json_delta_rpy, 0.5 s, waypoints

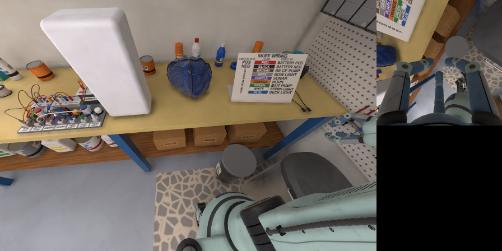R 236 -342 260, 58 -1 -82, -82 0 -58, 28, tips 0 -22 147, 19 11 146, -19 11 147. Base. Head -5 55. Camera 41 203 639, 57 -5 -82, -9 -100 0

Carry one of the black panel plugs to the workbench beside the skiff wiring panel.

{"arm": {"position": {"x": 0.0, "y": 0.3, "z": 0.0}, "thumb": {"thumb_x": 0.0, "thumb_y": 0.4, "thumb_z": 0.0}, "index": {"index_x": -0.2, "index_y": 0.0, "index_z": -0.1}, "middle": {"middle_x": -0.4, "middle_y": 0.1, "middle_z": 0.4}}, "base": {"forward": -9.7, "left": -39.2, "turn_left": -0.1}}
